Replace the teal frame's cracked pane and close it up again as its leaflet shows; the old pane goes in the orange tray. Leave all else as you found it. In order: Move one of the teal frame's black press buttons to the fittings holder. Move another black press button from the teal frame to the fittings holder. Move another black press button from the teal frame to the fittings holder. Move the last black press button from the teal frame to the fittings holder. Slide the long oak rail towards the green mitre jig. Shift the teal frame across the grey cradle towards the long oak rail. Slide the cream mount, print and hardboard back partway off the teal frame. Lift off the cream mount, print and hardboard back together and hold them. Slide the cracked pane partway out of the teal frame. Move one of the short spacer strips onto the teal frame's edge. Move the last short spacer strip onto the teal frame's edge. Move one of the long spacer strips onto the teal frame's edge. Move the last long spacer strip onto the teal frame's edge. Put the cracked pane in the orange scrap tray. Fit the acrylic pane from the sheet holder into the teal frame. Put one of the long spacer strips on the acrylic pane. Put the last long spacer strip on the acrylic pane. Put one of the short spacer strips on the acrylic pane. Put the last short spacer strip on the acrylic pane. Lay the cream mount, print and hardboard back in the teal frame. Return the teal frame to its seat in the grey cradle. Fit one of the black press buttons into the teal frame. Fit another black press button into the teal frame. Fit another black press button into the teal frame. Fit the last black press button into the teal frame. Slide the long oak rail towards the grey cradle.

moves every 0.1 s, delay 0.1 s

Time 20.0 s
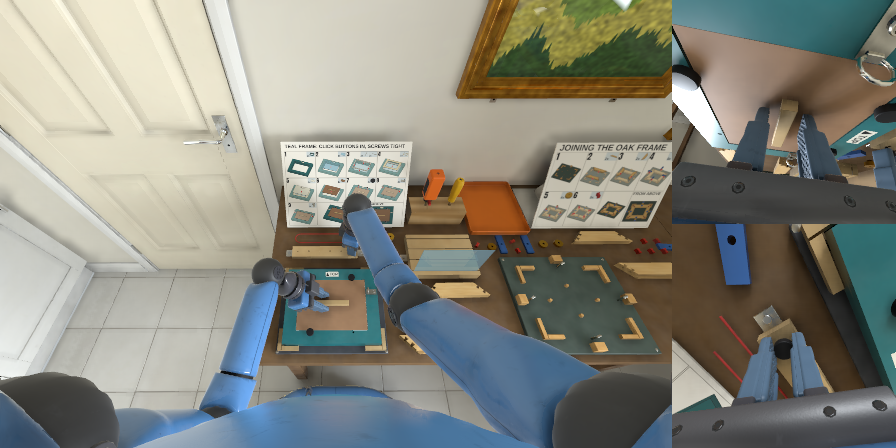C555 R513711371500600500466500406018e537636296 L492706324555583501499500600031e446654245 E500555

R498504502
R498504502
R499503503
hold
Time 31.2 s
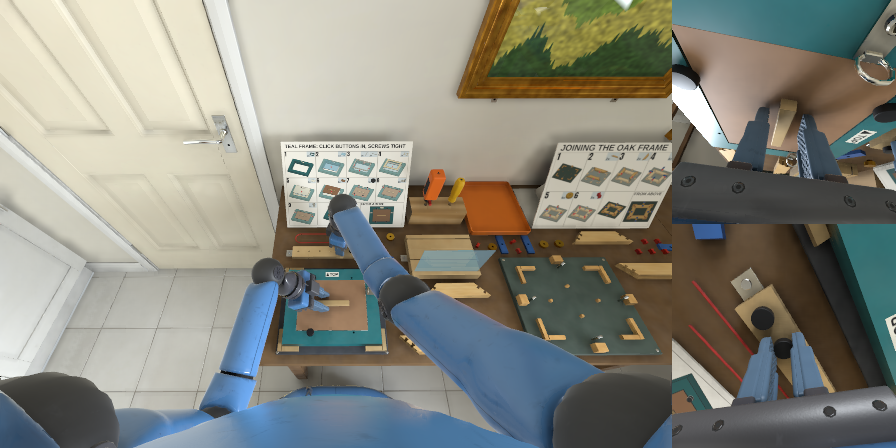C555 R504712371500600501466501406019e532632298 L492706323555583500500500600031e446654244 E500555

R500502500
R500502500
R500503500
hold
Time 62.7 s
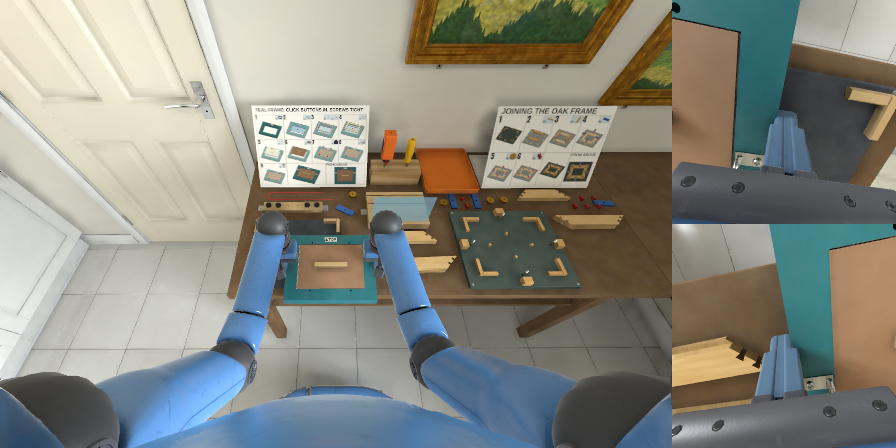C555 R533707351502600500400502499000e548649273 L460706350498600500400498499000e450650270 E500555

R498509497502500504500 L511504498502501499500
R494511499502499504500 L507506500502501499500
R493510500502499504500 L506506500503500499500
R493507500 L506505500502500499500
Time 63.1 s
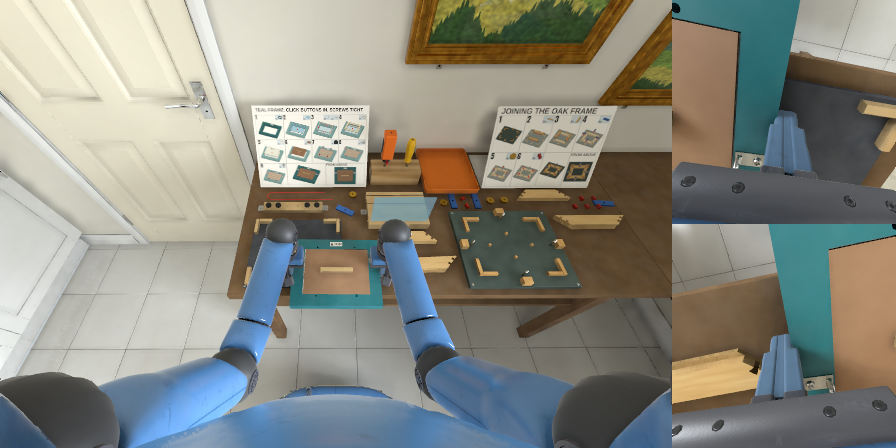C555 R536712349499600503400499499000e549650269 L463709348495600503400495499000e451650268 E500555

R494505499501500503500 L507504501
R494502500
hold
hold
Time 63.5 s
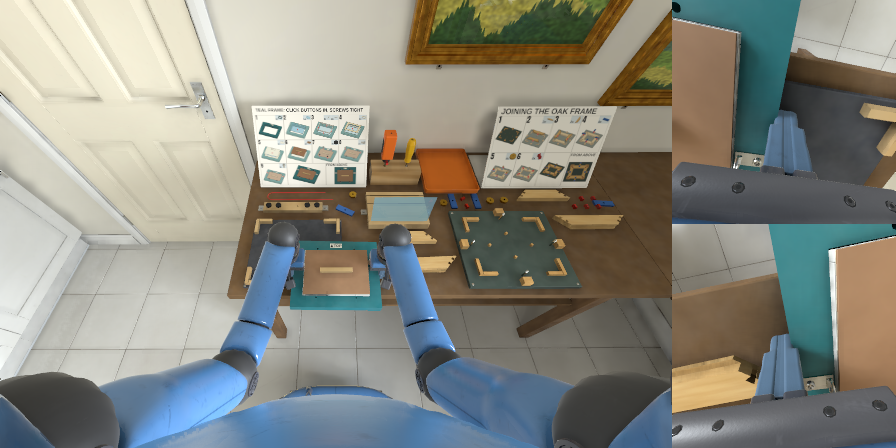C555 R536714350498600504400498499000e550650269 L463711348494600504400494498000e451650268 E500555

R499500500 L502500500
R503499500 L498499500
R505492500 L496492500
R505482499 L496483499
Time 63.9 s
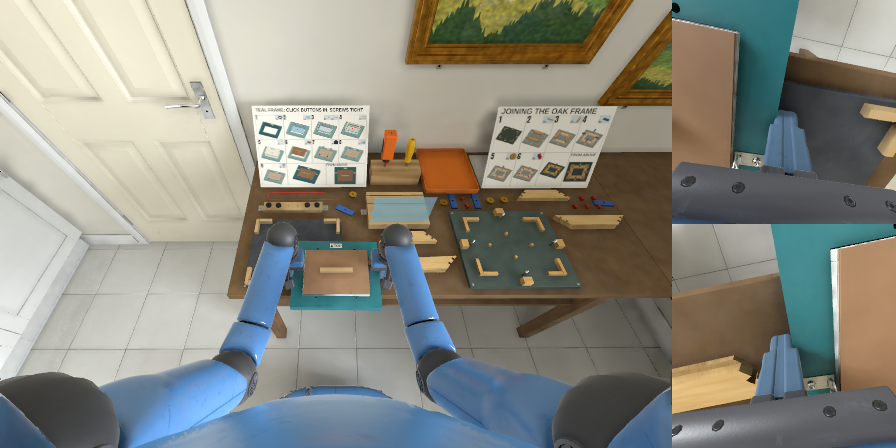C555 R536714350496600504400496499000e550650268 L463710348496600504400496499000e450651267 E500555

R500474499 L499476496500500499500
R491471500501500500500 L503474492501499496500
R474477503502500499500 L510481485504496486500
R459484508503500498500 L517490478507493475500
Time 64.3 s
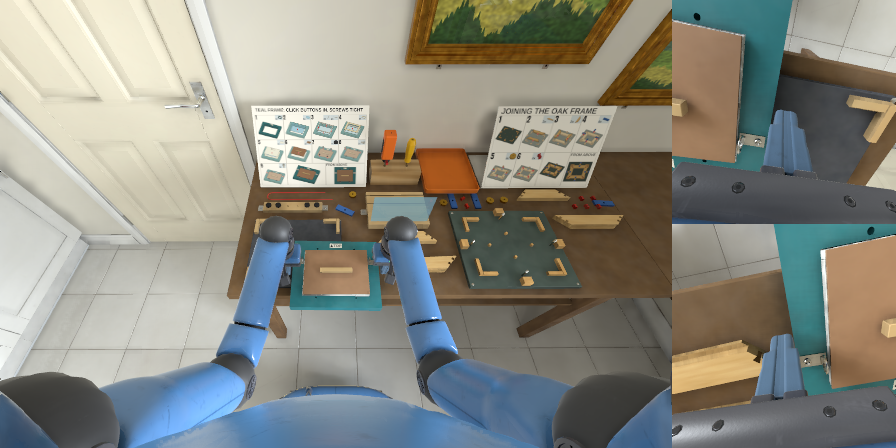C555 R534703350496600506400496499000e549650268 L463700346502600506400502497000e449652262 E500555

R455487518504500498500 L520494474509492471500
R458489527504500499500 L521494473509492471500
R463490534503500499500 L522495473509492470500
R468491538502500499500 L522497473509492470500
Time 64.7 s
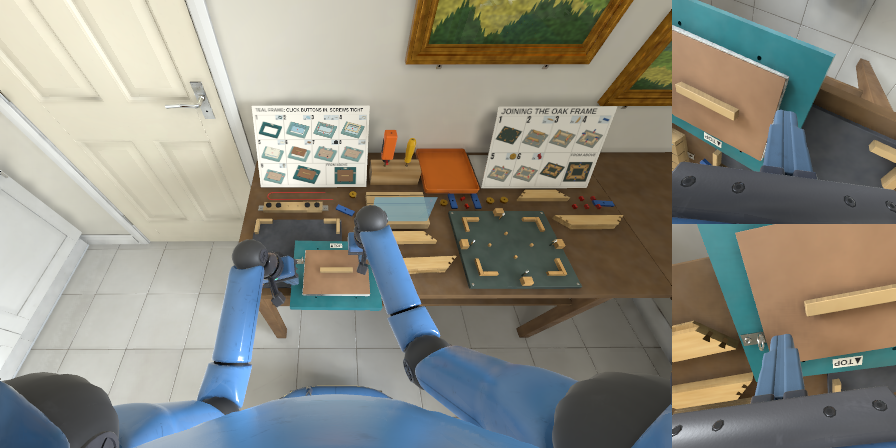C555 R517698357499599511400499499000e543647276 L471697336536591519408539490000e446654245 E500555

R473492534502500500500 L522500473509492470500
R479494527502500500500 L521504472509492469500
R489496514 L519508471509492470500
R497498504 L518511471509492470500
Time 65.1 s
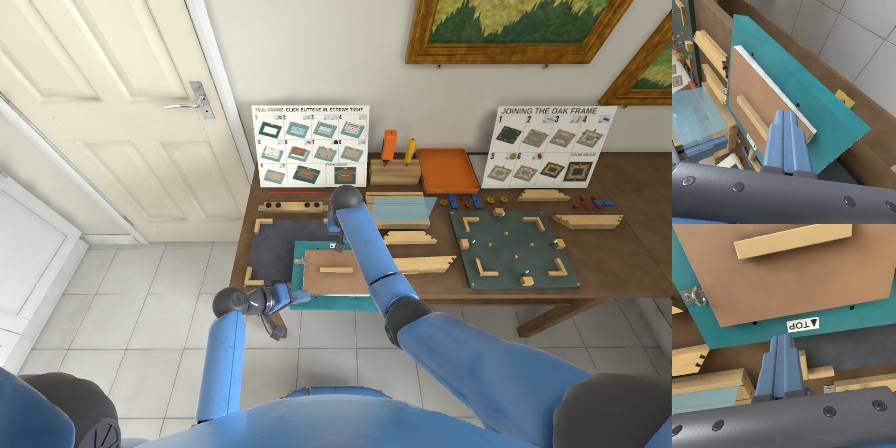C555 R504695373500599513400500499000e534638291 L482698322572558539442581488000e449651219 E500555

L518513472509492470500
L517513473508491470500
R501500500 L514512475508492473500
L510510479507494478500
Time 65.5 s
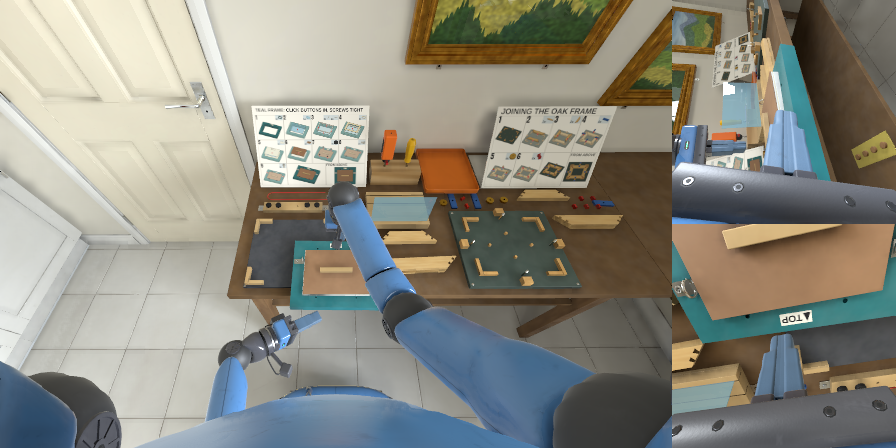C555 R504694373500599514400500499000e534638291 L489704310583516554484599495000e450649214 E500555

L504505489504496487500
L501501497
hold
hold
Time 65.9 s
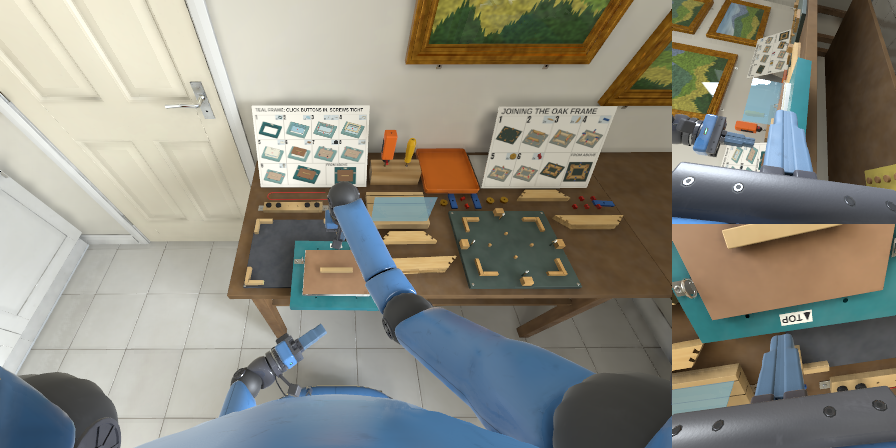C555 R504695373500599514400500499000e534638291 L491706305581500558500600500000e449649215 E500555

R500508500504500500540 L500499500500500500528
R500516499507500500540
R501519498508500500540 L500500500
R501518499508500500540
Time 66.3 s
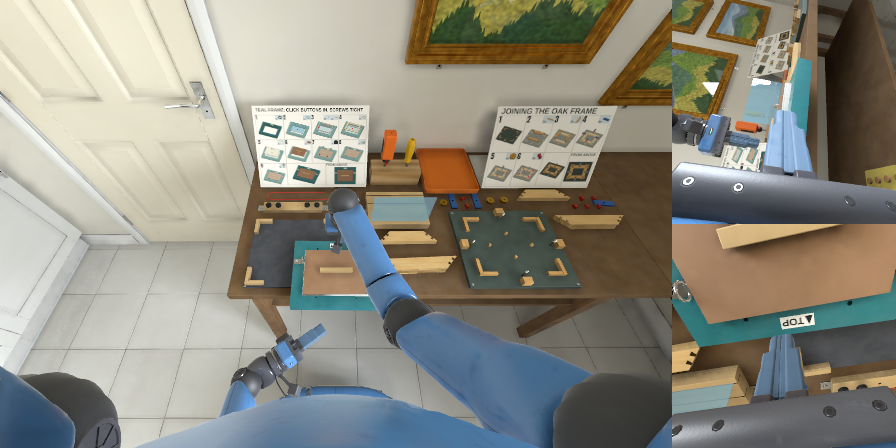C555 R504699373500598520400500499013e536641286 L491706305581500558500600500000e448649215 E500555

R500515499505500500529
R499511499
R500507500
R500505499
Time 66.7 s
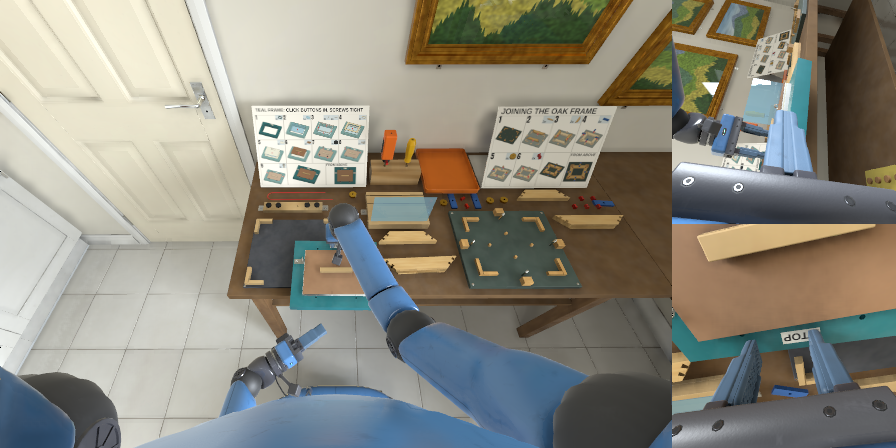C555 R504705372500597526400500499049e536642284 L491706305581500558500600500000e448649215 E500555

R500502498
R500500496
R500500495
R500500495
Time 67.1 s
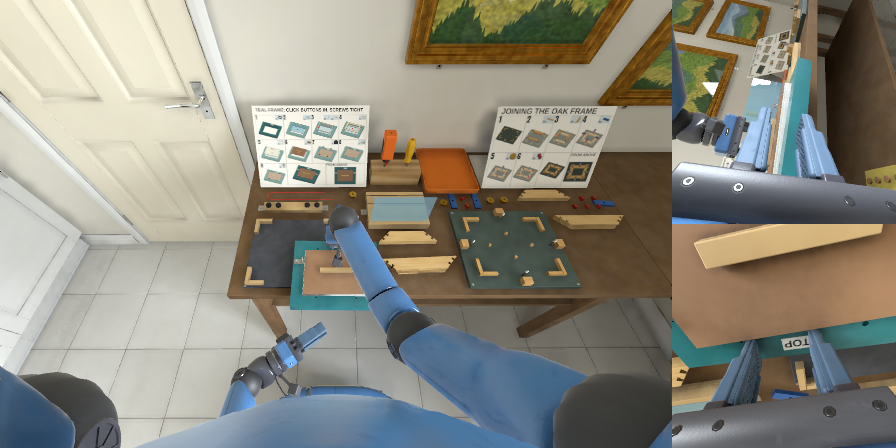C555 R504706371500597526400500499049e536643283 L491706305581500558500600500028e448649215 E500555

R500501495
R500502494
R501501491
R501500487
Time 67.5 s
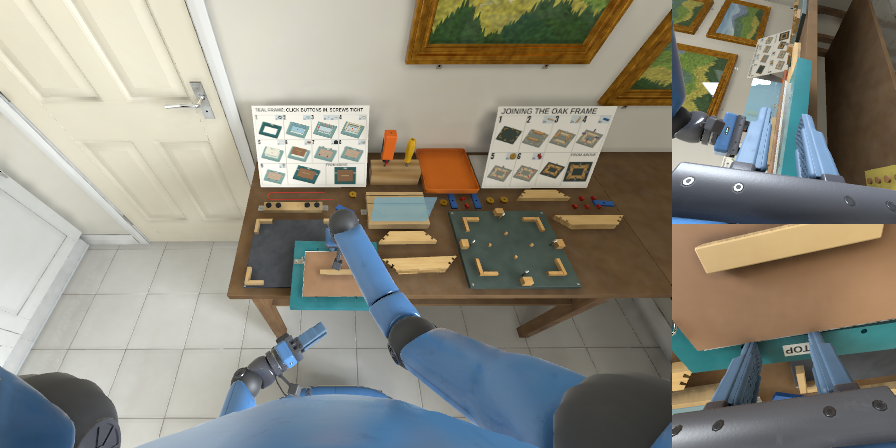C555 R504707369500596526400500499049e537645280 L491706305581500558500600500028e448649215 E500555

R500500486497500500500
R500501485494500500500
R500501486493500500500
R500501489494500500500
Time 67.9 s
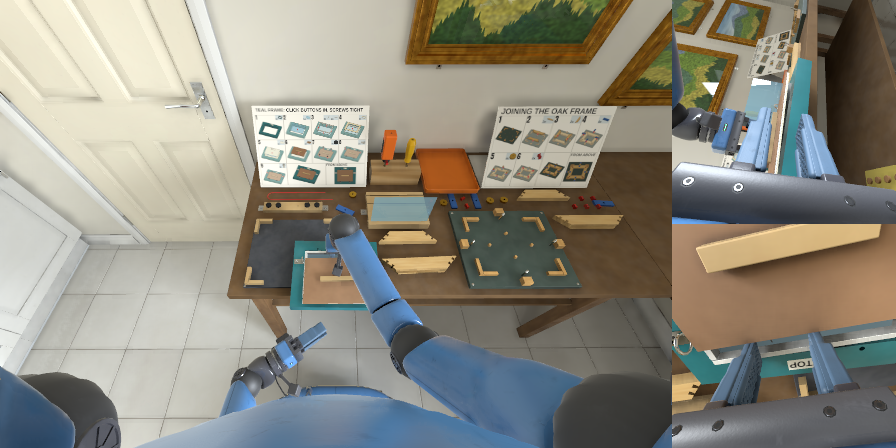C555 R504707363500598521400500499049e538646278 L491706305581500558500600500028e448649215 E500555

R500499497495500500500
R499499504
R492501504497500500500
R487503500497500500500
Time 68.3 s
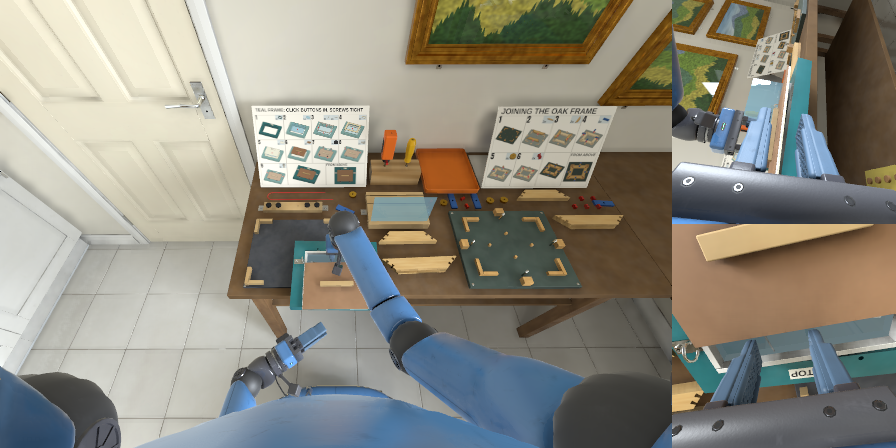C555 R504707362500599514400500499049e536644281 L491706305581500558500600500028e448649215 E500555

R490502496497500500500
R497501491497500500500
R500500489497500500500
R500500488496500500500
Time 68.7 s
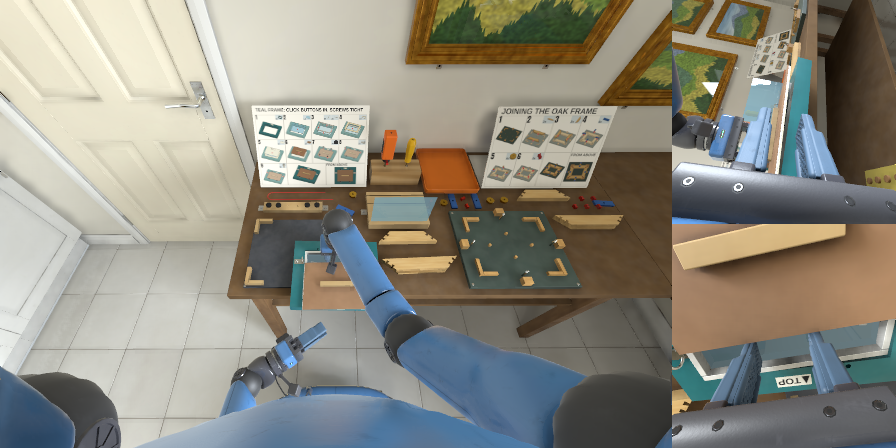C555 R500708359500600510400500499049e535644282 L491706305581500558500600500028e449649215 E500555

R500500488496500500500
R500500490496500500500
R500501494
R500500499
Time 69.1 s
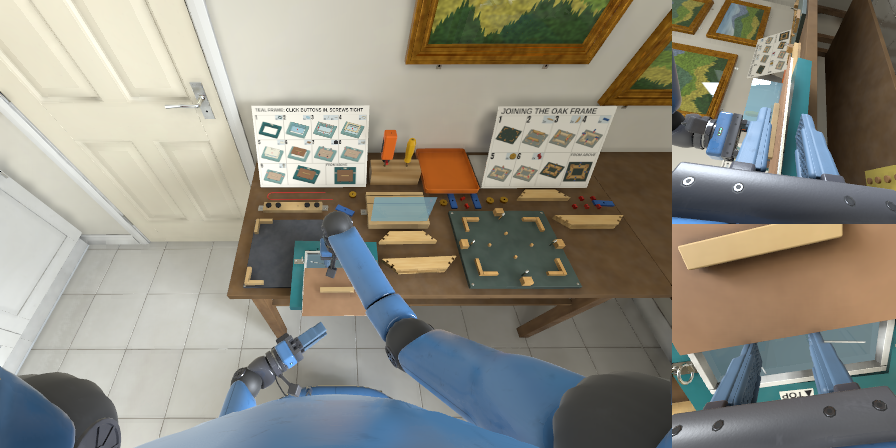C555 R500708355500600504400500499049e535644281 L491706305581500558500600500028e448649215 E500555

R501496503
R501491506
R500484506
R500476506
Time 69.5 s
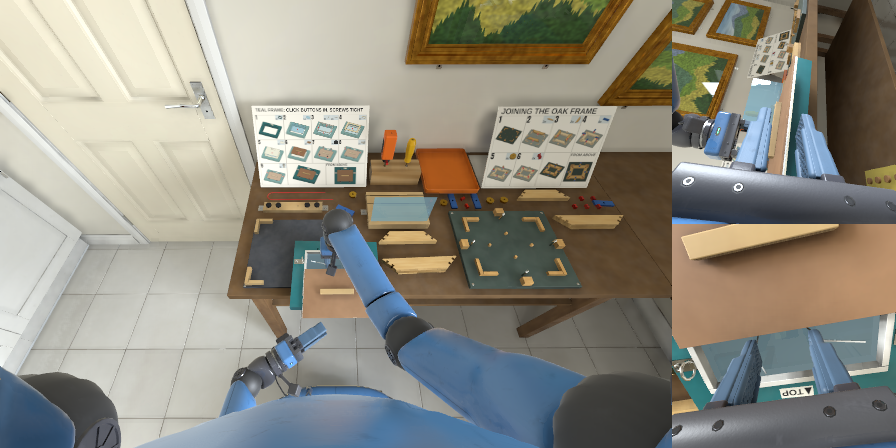C555 R500706356500600504400500499049e535643282 L491706305581500558500600500028e448649215 E500555

R500469508500500502500
R500466509500500503500
R500468508500500502500
R500474506500500502500
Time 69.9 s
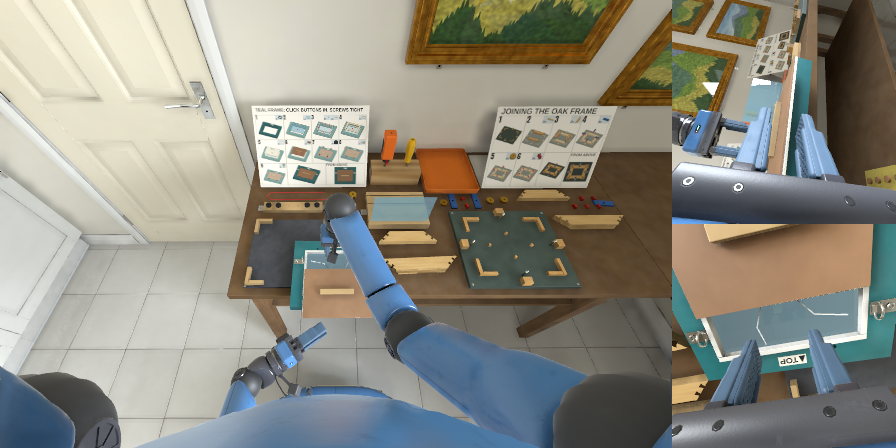C555 R500692360497600504400497499049e535642285 L491706305581500558500600500028e448649215 E500555

R500485504
hold
hold
hold
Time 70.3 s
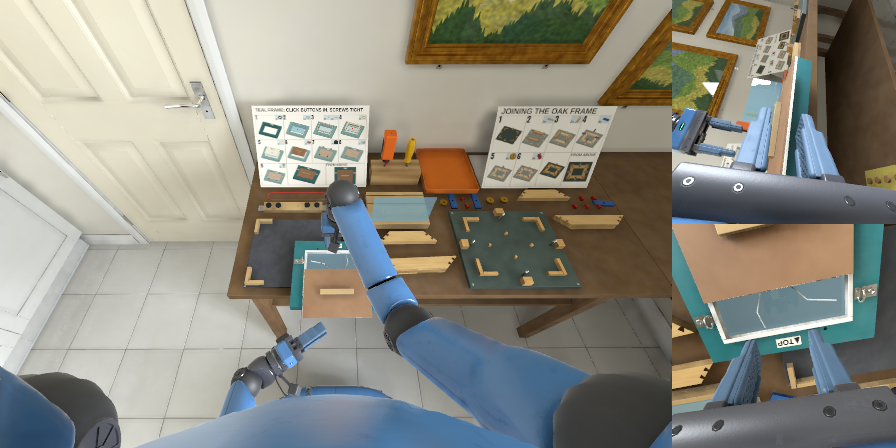C555 R500686361496600504400496499049e535641287 L491706305581500558500600500028e448649215 E500555

L501500507
L502501515
L502501517
L501500516
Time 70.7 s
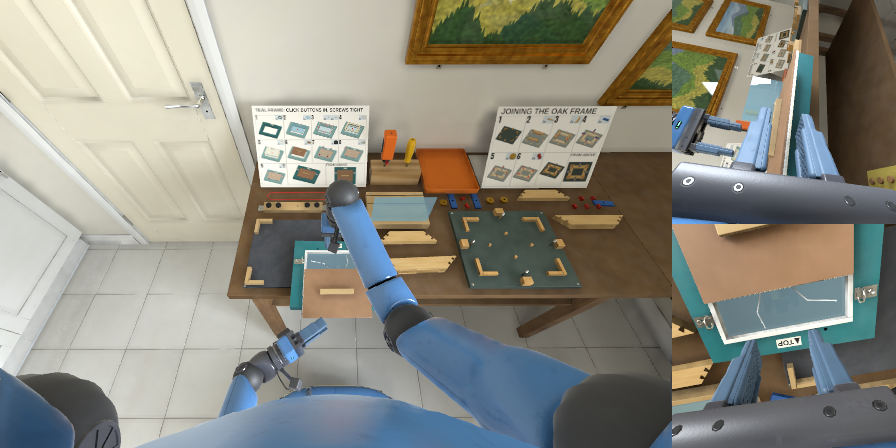C555 R500686361496600504400496499049e535641287 L492706311581500558500600500028e447651219 E500555

L500500515
L500499514
L500499508
hold
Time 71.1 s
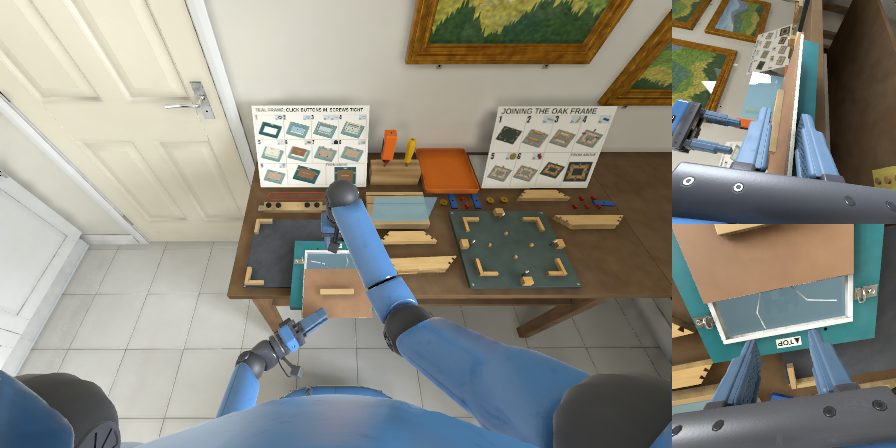C555 R500686361496600504400496499049e535641286 L492706316581500558500600500028e447652223 E500555

hold
L500500500500500500472
hold
hold
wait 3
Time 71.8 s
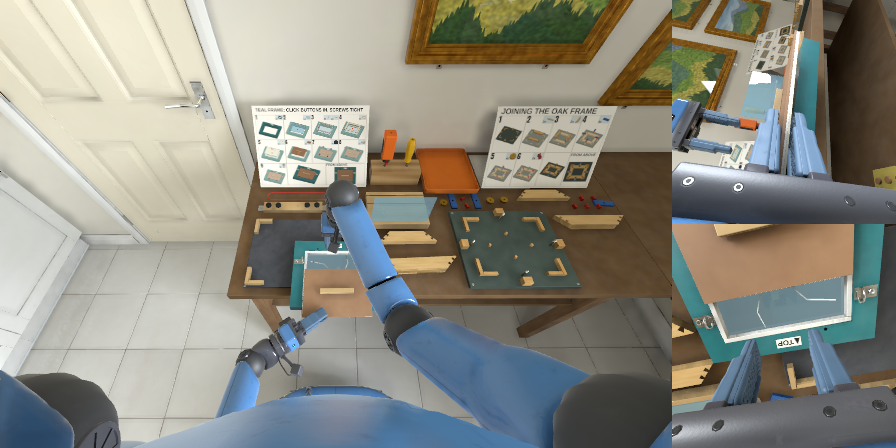C555 R500687361496600504400496499049e535641286 L492706316581500558500600500010e447652224 E500555

hold
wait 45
L500498500
L500493500
L500487499
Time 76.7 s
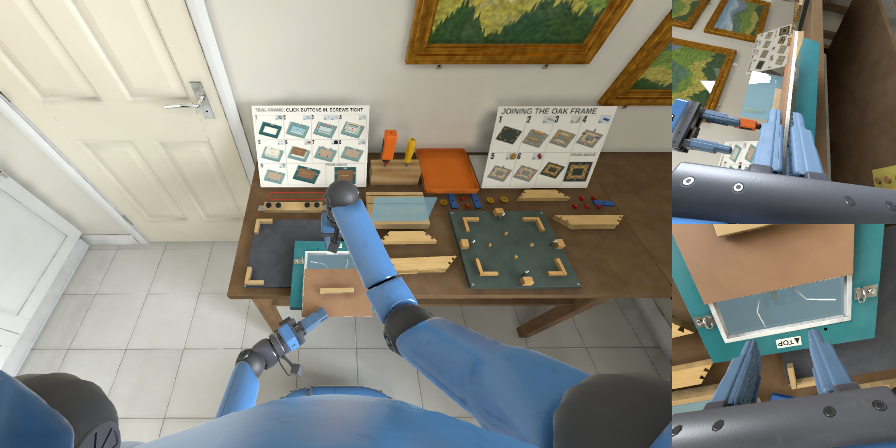C555 R500687361496600504400496499049e535641286 L492705316581500558500600500010e447652222 E500555

L499480499
L497474501
L486476507
L473482512
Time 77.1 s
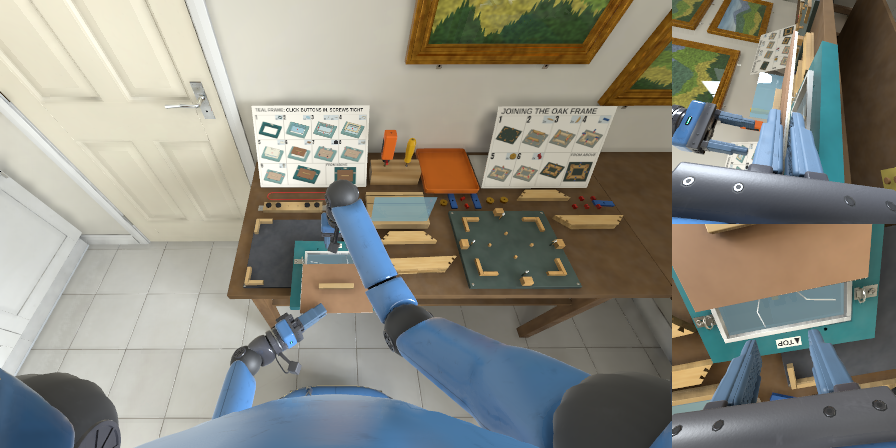C555 R500686361496600504400496499049e535641287 L491697317581501558500600500010e448650218 E500555

L461488517
L454494520
L451497522
L451496522501499500500
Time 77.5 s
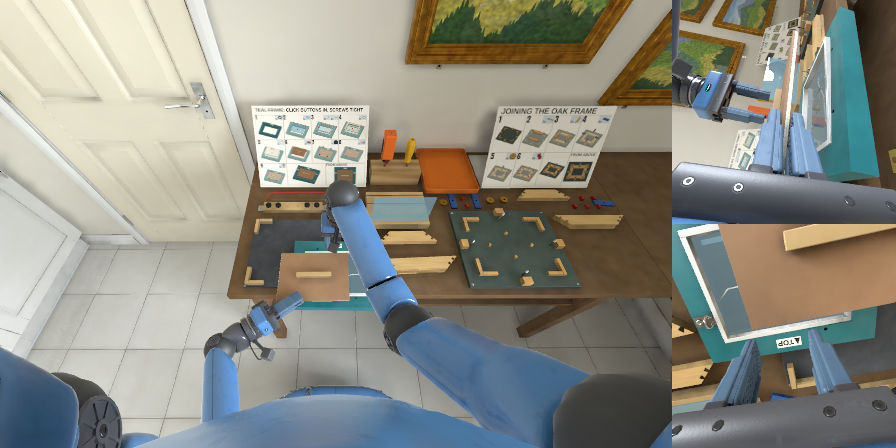C555 R500686361496600504400496499049e535641286 L473692324581500558500600500010e453652225 E500555

L450495521500496500500
L449496520500491500500
L448496519501487500500
L448496518501484500500
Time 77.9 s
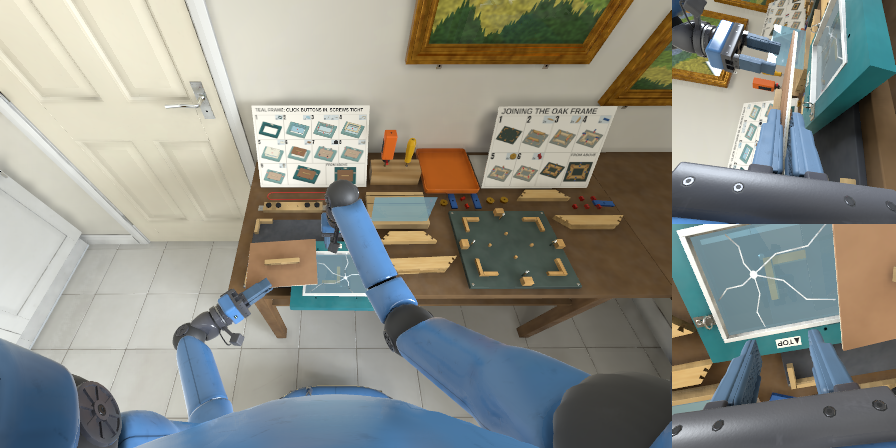C555 R500687361496600504400496499049e535641286 L447691334574500568500600500010e449654239 E500555

L447495517500483499500
L445493515500483499500
L444490511501482500500
L445488505501481500500
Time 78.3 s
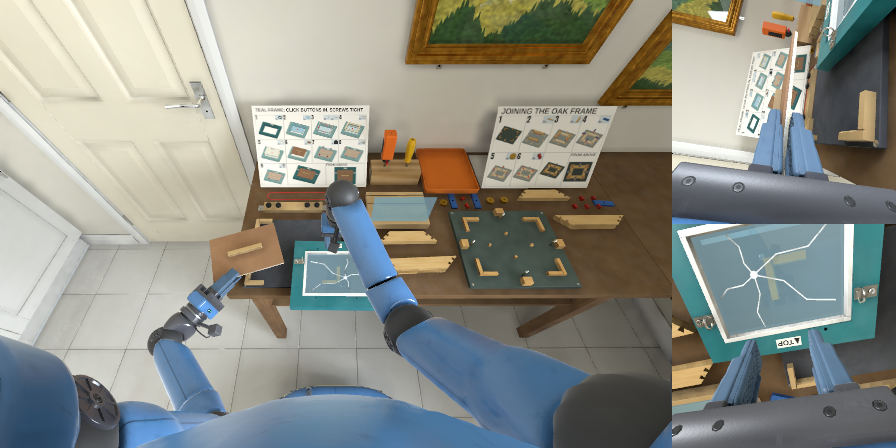C555 R500687361496600504400496499049e535641286 L426688339557500582500600499010e447654242 E500555

L445484499501480500500
L446481494501479500500
L448479490501478500500
L449478486501479500500
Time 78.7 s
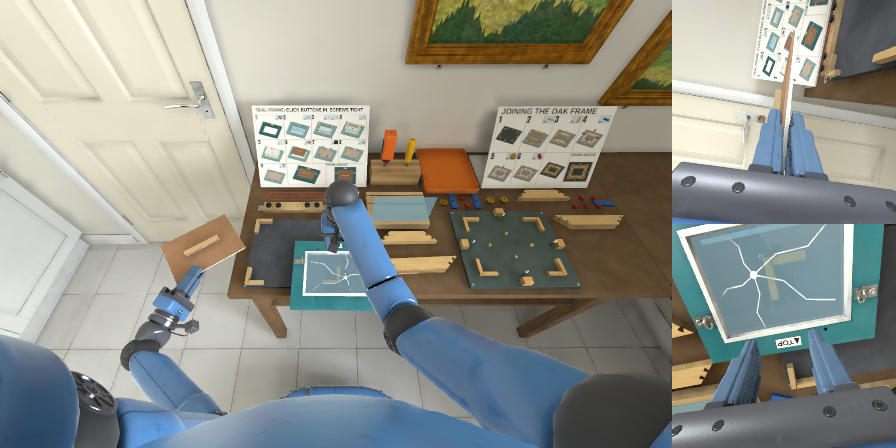C555 R500687361496600504400496499049e535641286 L399680337525500597500600500010e449654241 E500555

L449476484501480500500
L451477484501480500500
L458481487501483500500
L468485490501487500500
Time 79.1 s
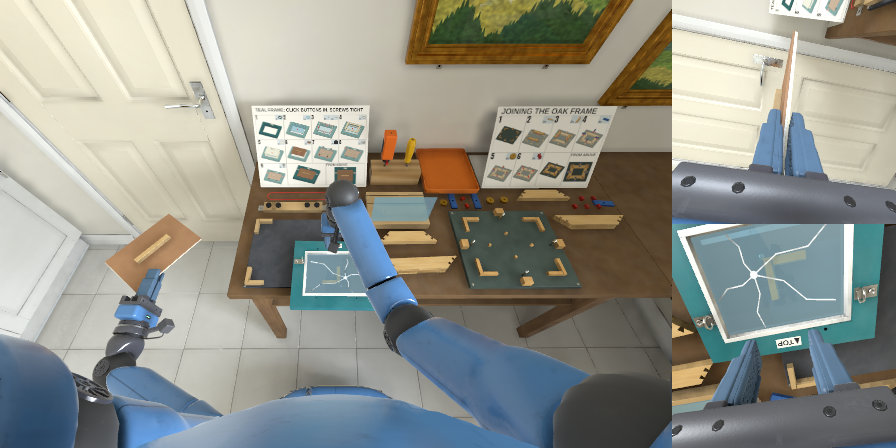C555 R500687361496600504400496499049e535641286 L378671331497500600500600500010e452654240 E500555

L482491494501493500500
hold
hold
L500499500
hold
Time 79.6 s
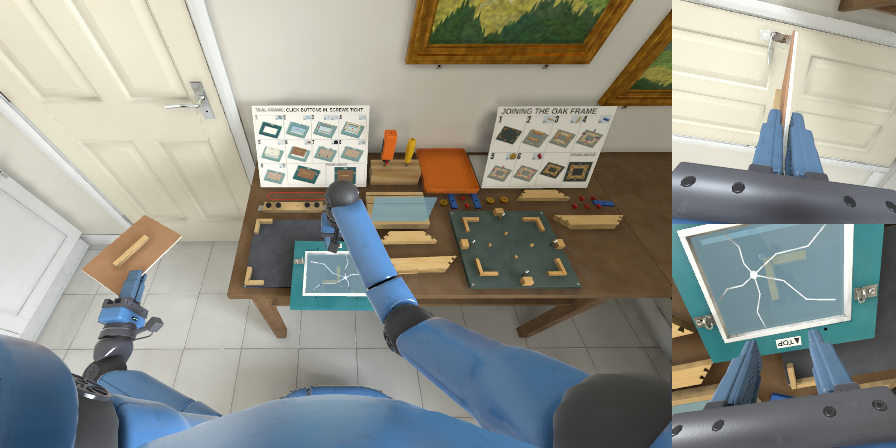C555 R500687361496600504400496499049e535641286 L374669329491500600500600500010e452654241 E500555

hold
hold
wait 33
R500515500
R499531501
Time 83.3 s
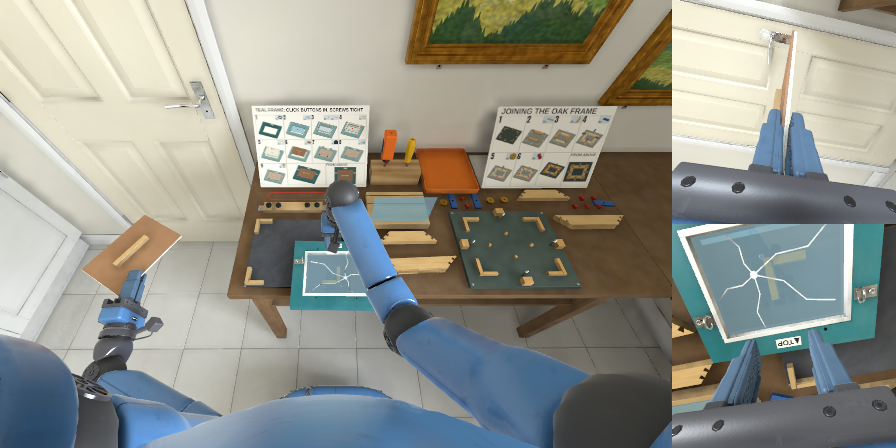C555 R500687361496600504400496499049e535641286 L374669329491500600500600500010e452654241 E500555

R498538501
R498537502501500500500
R499532501
R499524501
